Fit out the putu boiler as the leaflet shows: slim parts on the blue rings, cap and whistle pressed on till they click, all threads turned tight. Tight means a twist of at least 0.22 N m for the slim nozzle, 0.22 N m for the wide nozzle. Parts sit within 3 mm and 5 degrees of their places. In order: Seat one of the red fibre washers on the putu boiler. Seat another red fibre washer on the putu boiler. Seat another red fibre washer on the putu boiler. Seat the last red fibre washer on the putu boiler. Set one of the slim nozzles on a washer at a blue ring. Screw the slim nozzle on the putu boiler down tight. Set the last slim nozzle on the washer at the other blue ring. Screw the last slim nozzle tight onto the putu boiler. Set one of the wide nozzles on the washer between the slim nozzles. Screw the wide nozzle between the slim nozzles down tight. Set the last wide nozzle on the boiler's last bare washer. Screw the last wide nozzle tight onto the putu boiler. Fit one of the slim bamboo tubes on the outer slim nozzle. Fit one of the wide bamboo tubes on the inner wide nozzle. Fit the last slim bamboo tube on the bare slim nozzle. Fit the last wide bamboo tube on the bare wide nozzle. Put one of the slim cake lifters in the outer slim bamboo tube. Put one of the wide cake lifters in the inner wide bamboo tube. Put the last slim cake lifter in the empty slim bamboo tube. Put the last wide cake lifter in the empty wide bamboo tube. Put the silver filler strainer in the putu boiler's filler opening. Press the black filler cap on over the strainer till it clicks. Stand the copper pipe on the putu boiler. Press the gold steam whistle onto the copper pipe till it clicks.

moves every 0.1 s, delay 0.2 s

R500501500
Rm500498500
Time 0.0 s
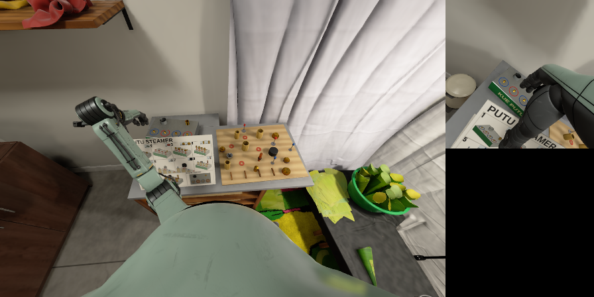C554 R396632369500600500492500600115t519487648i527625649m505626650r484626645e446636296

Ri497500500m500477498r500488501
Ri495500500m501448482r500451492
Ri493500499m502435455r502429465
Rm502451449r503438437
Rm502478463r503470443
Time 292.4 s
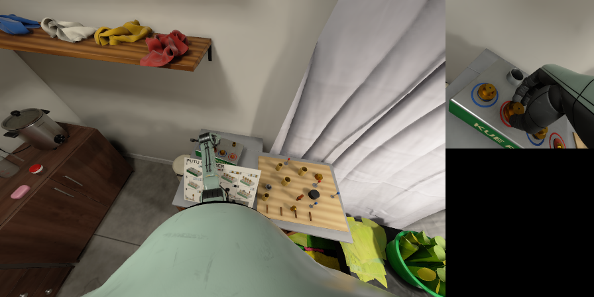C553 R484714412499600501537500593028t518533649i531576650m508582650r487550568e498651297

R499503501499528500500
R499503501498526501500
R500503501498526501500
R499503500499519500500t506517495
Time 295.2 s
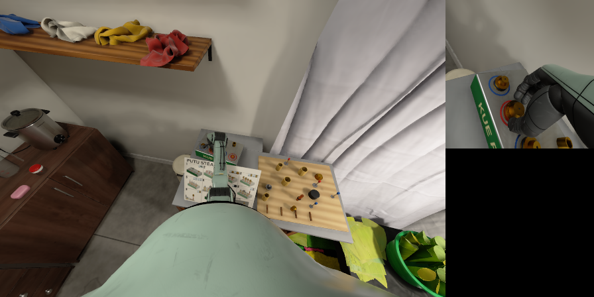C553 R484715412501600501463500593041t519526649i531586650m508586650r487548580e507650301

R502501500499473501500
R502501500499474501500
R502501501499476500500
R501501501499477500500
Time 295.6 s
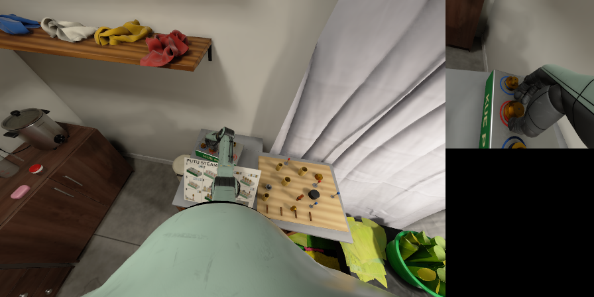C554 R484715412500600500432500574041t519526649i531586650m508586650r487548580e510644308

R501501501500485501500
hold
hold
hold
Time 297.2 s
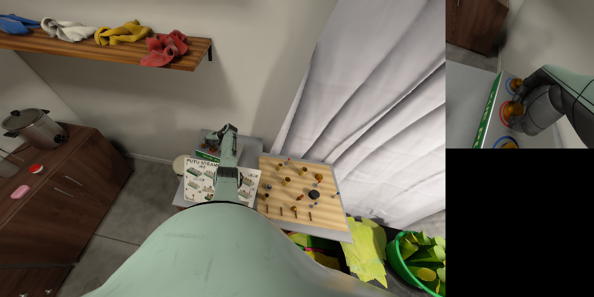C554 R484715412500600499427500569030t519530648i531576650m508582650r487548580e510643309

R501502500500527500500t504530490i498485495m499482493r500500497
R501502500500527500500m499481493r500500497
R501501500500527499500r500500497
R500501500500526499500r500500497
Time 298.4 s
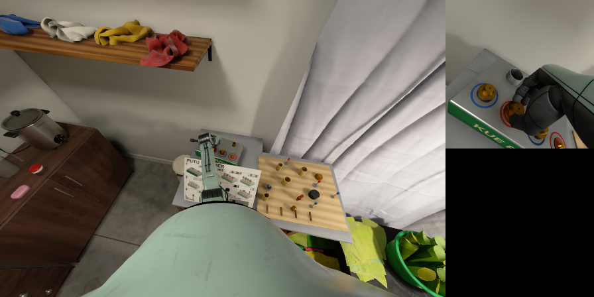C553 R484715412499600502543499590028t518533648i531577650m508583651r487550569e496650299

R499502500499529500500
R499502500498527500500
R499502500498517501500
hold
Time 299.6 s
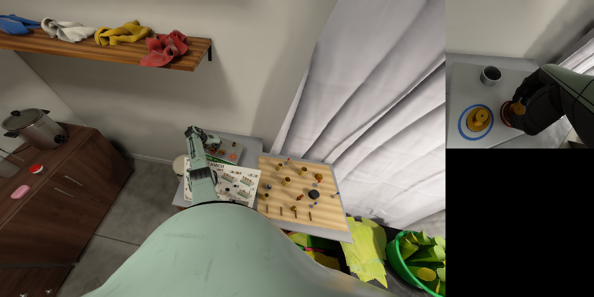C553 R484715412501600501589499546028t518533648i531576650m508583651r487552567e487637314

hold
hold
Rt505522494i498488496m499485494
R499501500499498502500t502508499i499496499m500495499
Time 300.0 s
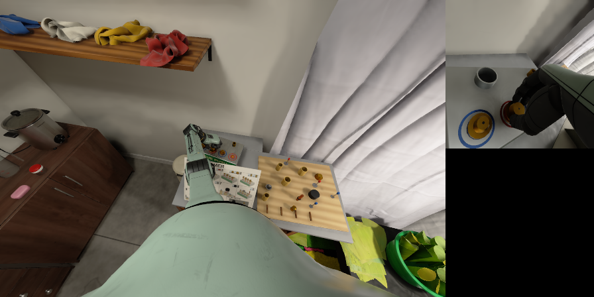C553 R484715412501600502593498535028t518533648i531576650m508583651r487552567e485632318

R499501500499497501500t500499500i500501500m500501500
R499501500499496501500
R499502500499492501500t500499500i500501500m500501500
R500502499499488501500t500499500i500501500m500501500
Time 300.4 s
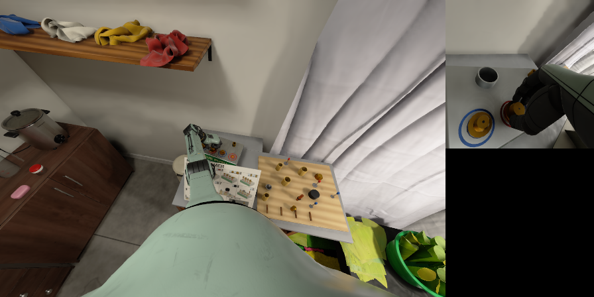C553 R484715412501600501592499539031t518531648i531578650m508585651r487552567e485633317

R501502498499481501500t500497500i500503500m500503500
R501502498500474501500t501495500i500508500m500506500r500499503
R502501499500471500500m500505499r500499506
R502501499500470500500i500505500m500501499r500499506
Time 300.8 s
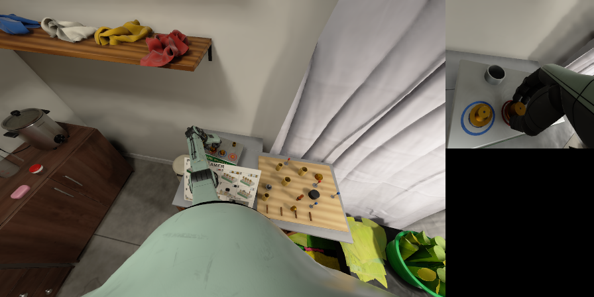C554 R483715412500600500578500563037t518529648i531582650m508587651r487551568e490643308

R502502500500470501500m500498499r500499507
R502502500500471501500m500497500r500499506
R502501500500472500500i499499500m500497500r500498505
R501501499500472500500r500499503
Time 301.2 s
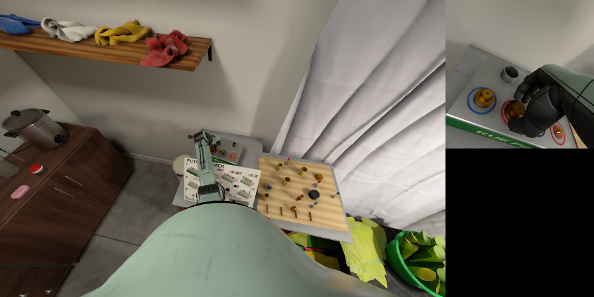C554 R483715412500600500542500591042t519526648i531586650m508588650r487550576e497650299

R502502499500473501500r500499502
R502502500500473501500
R502502500500473501500
R502502500500474501500
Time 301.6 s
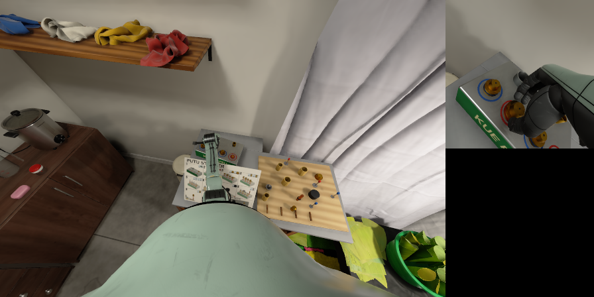C553 R484715412501600500500500600041t519526648i530586650m508586650r487548580e502652296

R502501500499474501500
R502501501499474501500
R501501501500481501500
hold
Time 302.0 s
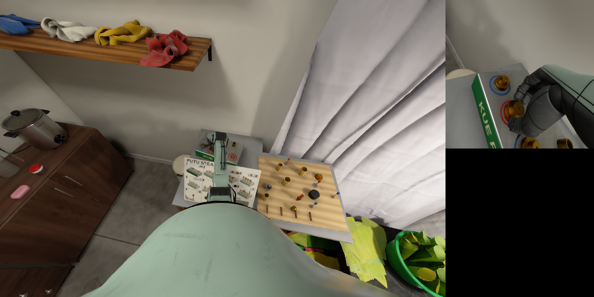C553 R484715412500600500461500592041t519526648i530586650m508586650r487548580e506650301

hold
hold
hold
hold
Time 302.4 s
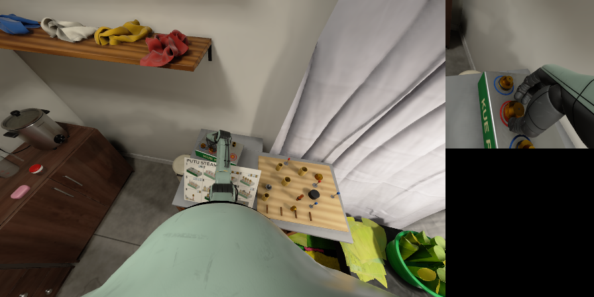C553 R484715412500600501455499589041t519526648i530586650m508586650r487548580e507649302

hold
R502502500499500500500
hold
R501502500
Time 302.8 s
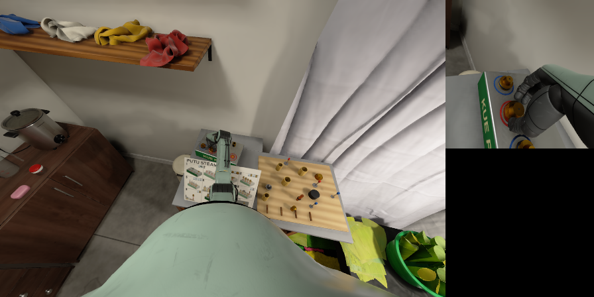C554 R484715412500600500455500589041t519526648i530586650m508586650r487548580e507649302

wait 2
Rt501502500i500497500m500497500
R501501500500501500500t501504500i500494500m500495500
R501501500500502500500m500495500
R501501500500502500500t500504500i500494500m500499500
R502502500500502500500t500504500i500494499
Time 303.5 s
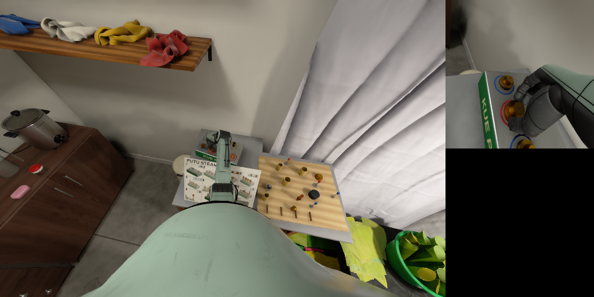C554 R484715411500600500456500590035t520528648i530582650m508584650r487548580e507649301

R502502500500503500500i500494499m500500499
R501502500500505500500t500499500i500497500
R501501500500509500500t501510498i499494499m500493498r500500499
R501501500500516500500t502522494i498489497m499487496r500500496
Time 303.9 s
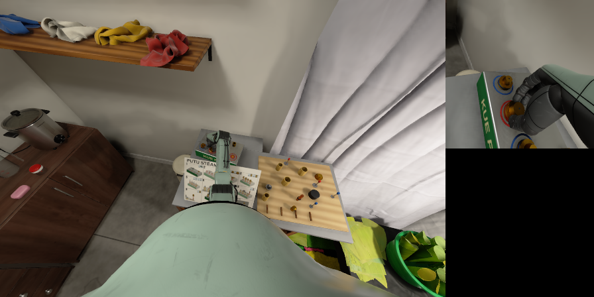C554 R484715412500600500459500591031t520531649i531577650m508584650r487548580e507650301

R502502500500522500500t503531489i498484494m499483494
R502502500500521500500t503530490r500500496
R501502500499517500500t503530490i498483494m499482494r500500497
R502501500499510500500r500500497
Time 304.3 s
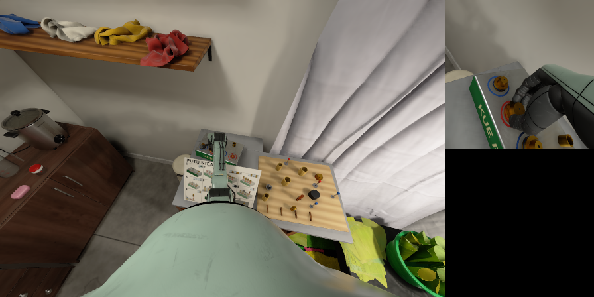C554 R484715412499600500481499598029t519532648i531576650m508584650r487548577e504652297

Rr500500497
R502502500499501499500t505530490r500501497
hold
Rr500501497
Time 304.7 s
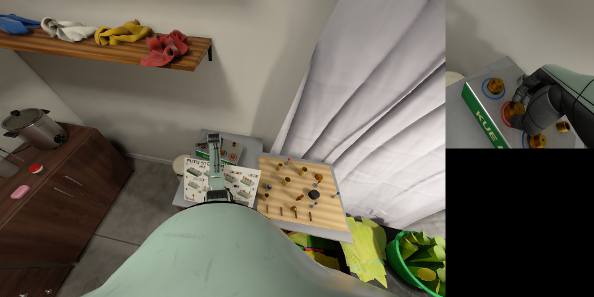C554 R483715412499600501498499600028t518533648i531576650m508584650r487548572e502652296

hold
R502502500499504500500
R502502500499511501500t506531489r500501498
R502502499499517501500
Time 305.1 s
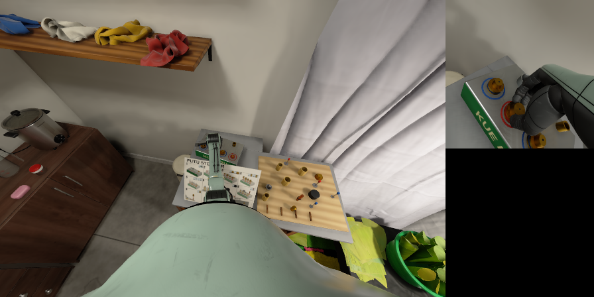C554 R483715412500600501499499600028t518533648i531576650m508584650r487550569e502653296

R502502499499521500500
R502502500499517499500t507530490m499481493r499501499
hold
R503501499498502500500
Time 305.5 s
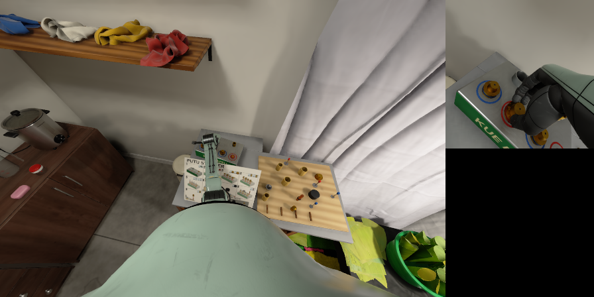C554 R483715412499600502524498597028t516533648i532576650m508585651r487551568e499652296

Rt510530490m498480492
Rt507530490i497485495m498481493
R503502499499505500500
R503502499499512500500
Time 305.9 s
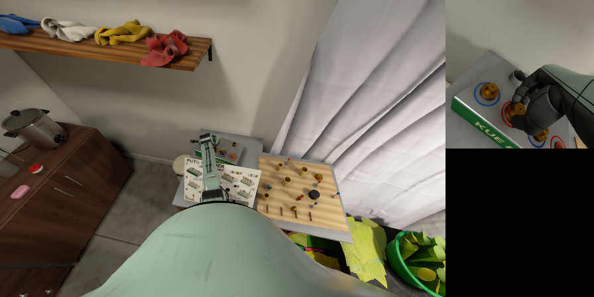C554 R483715412500600501527499596028t516533648i532575650m509585651r486551567e499652296

R503502500498515500500
R503502500498517500500
R503501500499513500500
R503501500499506500500
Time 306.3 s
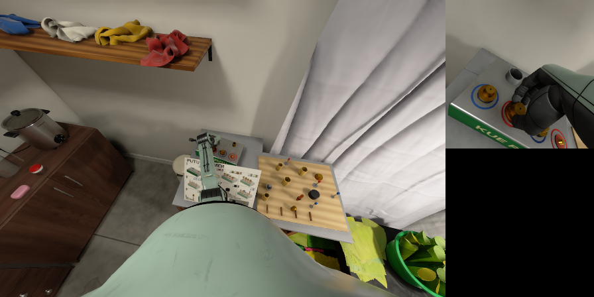C553 R483715412500600501543499590026t513534648i533575650m507584651r486551567e496650299

R503501499498502500500
hold
hold
Rt509524493i497489496m500485494r500500501
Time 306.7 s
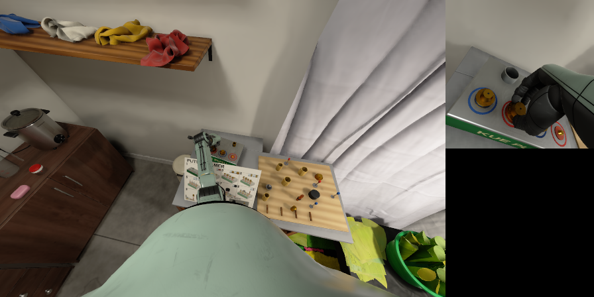C554 R483715412500600502550499587026t512535647i533575650m508584651r486551567e496650299

R503501499498502500500t508507499i498502499m500496497r501498506
Rt508489501i500514500m500507499r500500508
R503501500499502500500t507483501i500517500m500510499r501498510
Rt505481501i498518500m500512500r500499508
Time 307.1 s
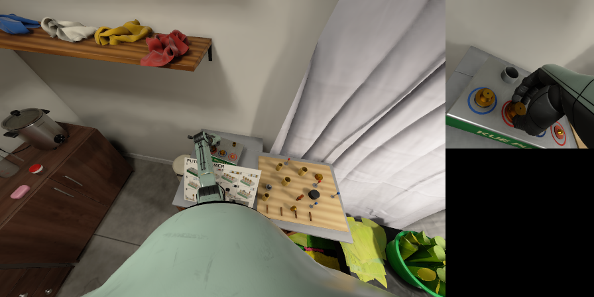C554 R483715412500600501551499586029t516533648i532579650m508585650r486550572e495650299

R500501500499501500500t501489500i498509500m500506500
R501497500499501500500t500497500r500499502
R502491500
R507485499500501500500i500499500
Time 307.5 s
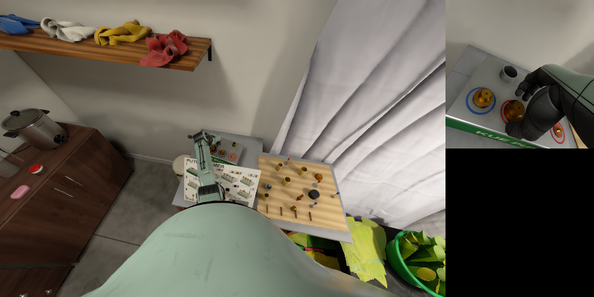C554 R483715411500600500553500585060t520516649i531595650m508595650r486549580e495649300

R515482497
R525481496500502501500
R536483495500503501500
R545484494499503500500
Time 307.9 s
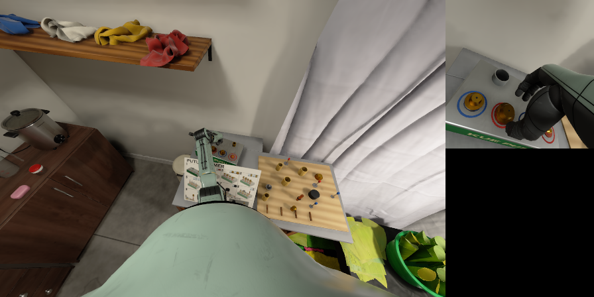C554 R488707411500600501554499584059t520517649i531595650m508595650r487548580e496650299

R549483493499504500500
R549482492500504500500
R550483491500504500500
R550483491499504500500
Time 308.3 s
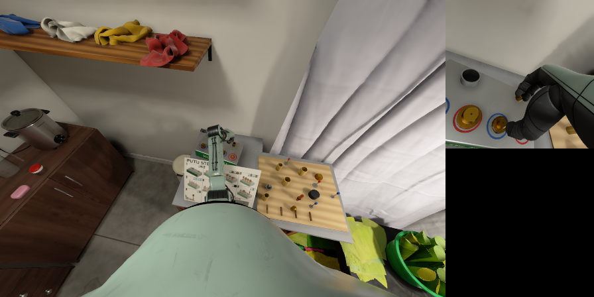C554 R507699408499600501559500581059t520517649i531595650m508595650r487548580e503653296

R550483492499504499500
R550483492499504499500
R550482492500504500500
R550482491500504500500
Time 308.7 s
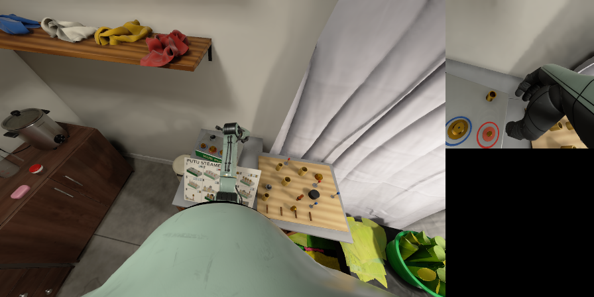C554 R529690404500600500564500577059t520517649i531595650m508595650r487548580e511653295

R549483491499504500500
R549483490499504500500
R550483490500504499500
R550483490500504499500
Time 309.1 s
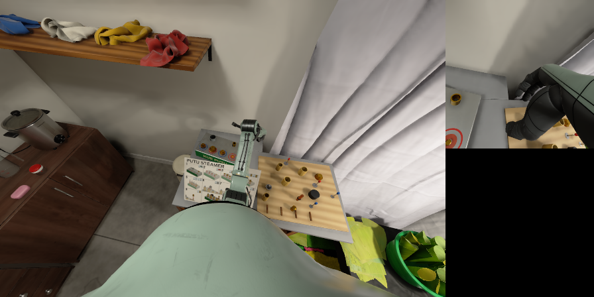C554 R554681399499600500569500573059t520517649i531595650m508595650r487548580e521652296

R549483490500504500500
R550483490500504500500
R550483490499503500500
R549484490499503500500
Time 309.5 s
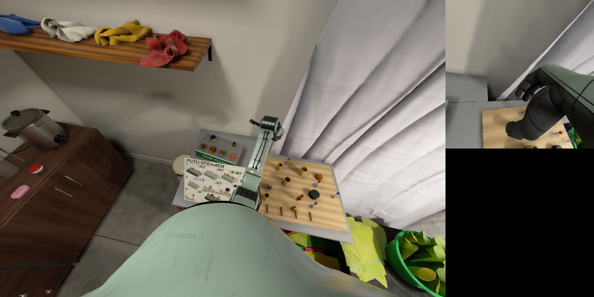C554 R576672395499600501573500568059t520517649i531595650m508595650r487548580e531648298

R549483489500504499500
R549483489500504499500
R550483489500504499500
R550483489500504500500
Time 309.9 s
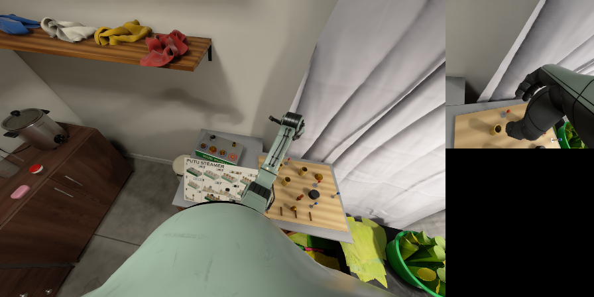C554 R597664389499600500577500564059t520517649i531595650m508595650r487548580e542643300

R549483489500504500500
R549483488500504499500
R550483488500504499500
R550483488500504499500
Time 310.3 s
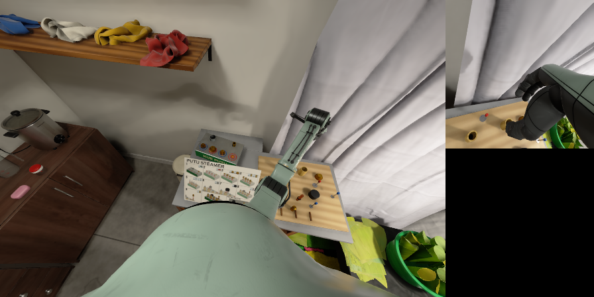C554 R619655384499600500581500559059t520517649i531595650m508595650r487548580e554635301

R550483488500504499500
R550483488500503500500
R550483488500503500500
R550483488500504499500
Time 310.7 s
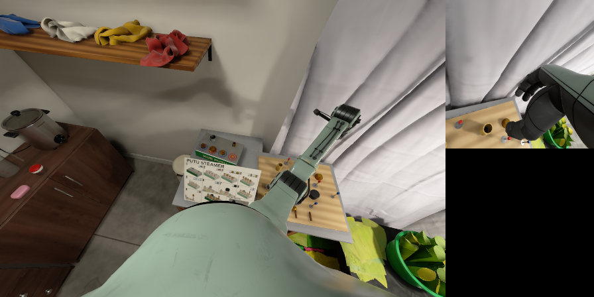C554 R638648378499600500584501555059t520517649i531595650m508595650r487548580e564627302

R549483489500504499500
R545485491500503499500
R540488493500503499500
R532492496
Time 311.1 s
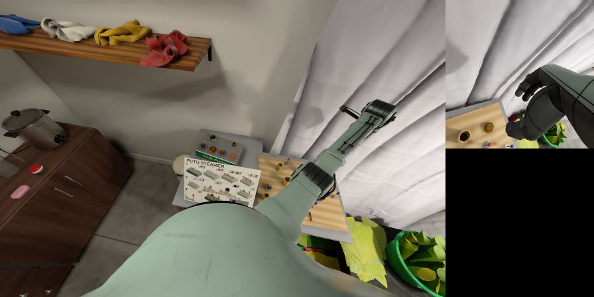C554 R660639372499600500587501550059t520517649i531594650m508595650r487548580e579608302

R523495499501501499500
R514502500
R507506502499500500500
hold
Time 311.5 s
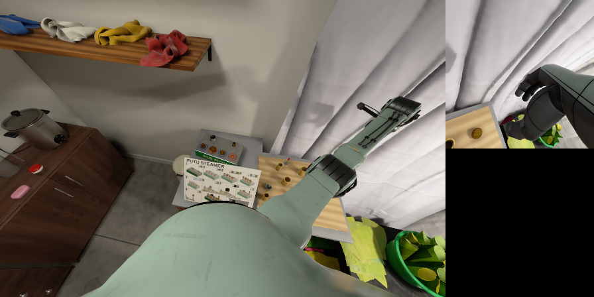C553 R669635369500600501588499548059t520517649i531594650m508595650r487548580e584600301

hold
hold
hold
hold
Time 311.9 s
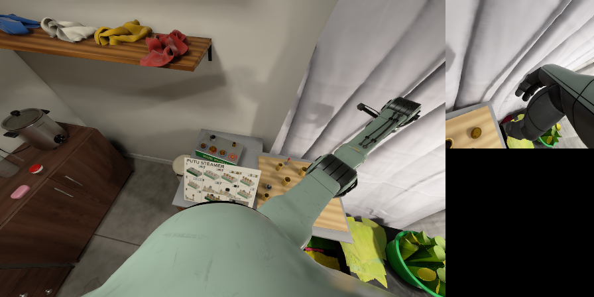C554 R669636369500600500588500548059t520517649i531594650m508595650r487548580e584600301

R505505503
R505508503500500500500e488527501
R505512504e489531501
R506514504e489533502
R506516504e489535502
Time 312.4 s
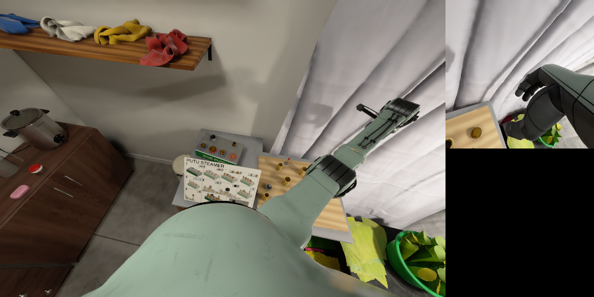C553 R669636369500600500588500548059t520517649i531594650m508595650r487548580e584600301

R505520503e489538501
R505523503e488540501
R505526503e488542501
R505526503e488542501
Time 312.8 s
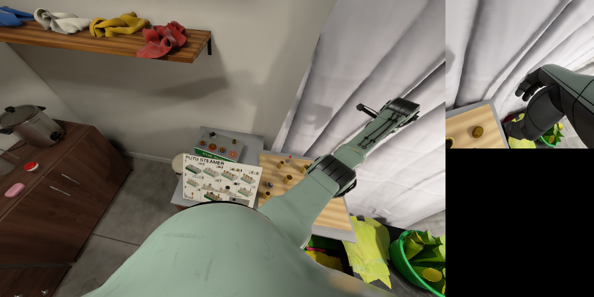C554 R669636369500600500588500548059t520517649i531594650m508595650r487548580e584600301

R505524504e489540501
R505522504e489539501
R505521503e489539501
R505522503e489539501
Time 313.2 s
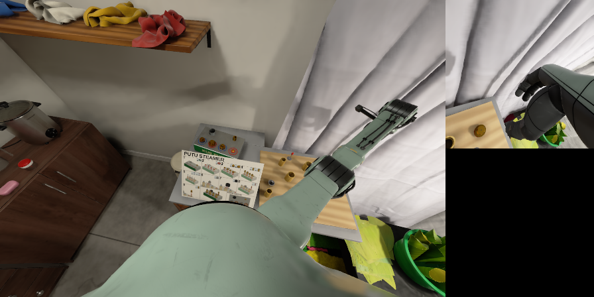C554 R668638369500600500588500548059t520517649i531594650m508595650r487548580e583602301

R505523503e489539501
R505521503e489539501
R505521503e490539501
R505523503e490539501
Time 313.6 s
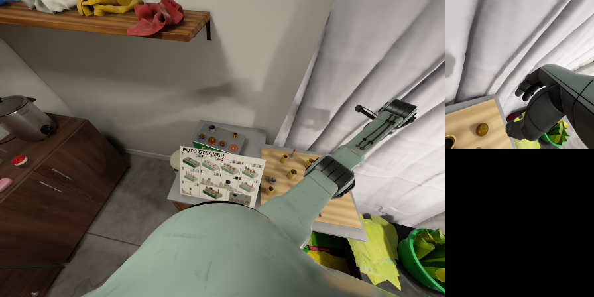C554 R668637369500600500588500548059t520517649i531594650m508595650r487548580e583602301

R504525503e489540501
R504523503e489539501
R505523503e490538501
R505522502e490538501
